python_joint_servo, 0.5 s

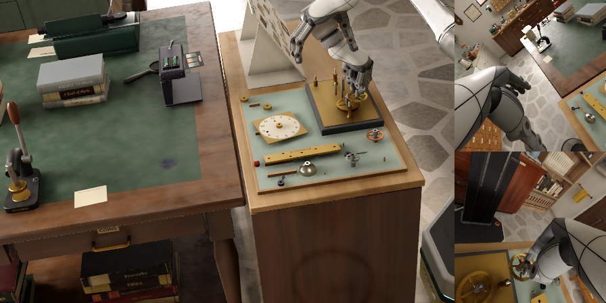R joints 61 37 -56 107 106 -85 -64, 502 -28 143, 1 2 -100, -77 64 0, 1, tips 16 38 134, 17 61 135, 7 49 68, -11 46 60. L joints 73 66 -42 121 70 -96 65, 633 238 434, 0 0 -100, -100 0 0, 104, tips 9 10 133, 25 -112 135, 6 -113 135, -11 -113 131. Torso joints 734. Base. Camera 861 1533 1172, 1 -80 -60, -99 8 -13
right.servo_j([1.057, 0.651, -0.971, 1.870, 1.845, -1.475, -1.123])
right.gripper.move(0.001)
right.move_thumb(0.016, 0.038, 0.134)
right.move_index(0.017, 0.061, 0.135)
right.move_middle(0.007, 0.049, 0.068)
right.move_ring(-0.011, 0.046, 0.060)
left.servo_j([1.281, 1.151, -0.727, 2.110, 1.221, -1.676, 1.136])
left.gripper.move(0.104)
left.move_thumb(0.009, 0.010, 0.133)
left.move_index(0.025, -0.112, 0.135)
left.move_middle(0.006, -0.113, 0.135)
left.move_ring(-0.011, -0.113, 0.131)
torso.move(0.734)
base.move(0.000, 0.000, 0.000)

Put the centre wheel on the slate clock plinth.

right.servo_j([1.026, 0.847, -0.878, 1.870, 1.975, -1.583, -1.266])
right.gripper.move(0.000)
right.move_thumb(0.016, 0.046, 0.131)
right.move_index(0.019, 0.053, 0.133)
right.move_ring(-0.011, 0.046, 0.061)
left.servo_j([1.284, 1.150, -0.726, 2.107, 1.223, -1.678, 1.134])
torso.move(0.733)
